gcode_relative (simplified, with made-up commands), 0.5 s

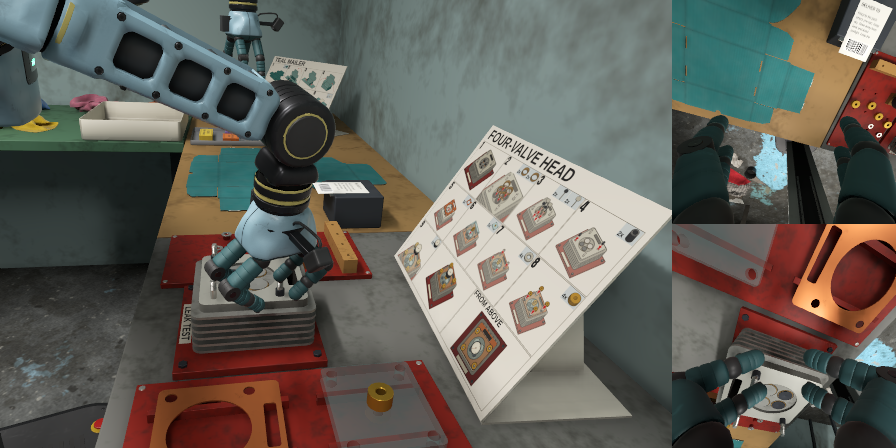R 340 -474 905, -2 17 -98, -99 -13 0, 33, tips 18 -24 109, 19 25 109, -19 24 109, -19 -24 110. L 517 134 1090, 0 0 -100, 0 -100 0, 112, tips 19 66 131, 19 -66 131, -19 -66 131, -19 66 131. Base. Camera 155 -934 1213, 47 80 -38, 87 -48 7

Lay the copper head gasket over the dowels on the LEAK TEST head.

T1 G91 G1 X-32.1 Y-77.4 Z-54.2 A-7.5 B-0.6 C-18.4 S32.9
